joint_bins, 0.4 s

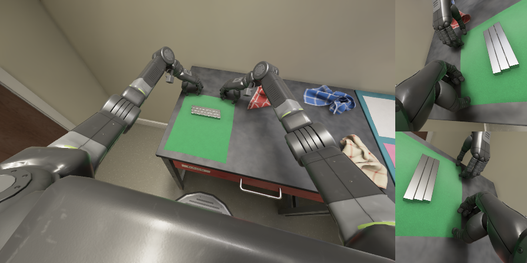R joints 60 3 -42 42 66 -66 -52, 610 -8 856, 1 2 -100, 34 94 2, 37, tips 15 21 124, 21 73 126, 4 73 126, -13 74 122, -28 75 109. L joints 56 18 -30 46 69 -76 -66, 610 179 856, 1 -2 -100, -35 94 -3, 38, tips 15 -20 124, 21 -73 125, 4 -73 125, -13 -73 122, -28 -76 109. Torso joints 333. Base. Head 14 58. Camera 68 17 1409, 50 13 -86, 24 -97 0

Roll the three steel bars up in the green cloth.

129 126 128 124 128 129 126 100 128 128 128 128 128 128 128 128 128 128 128 128 128 128 128 129 127 128 125 128 129 126 100 128 128 128 128 128 128 128 128 128 128 128 128 128 128 128 128 128 128 128 128 128
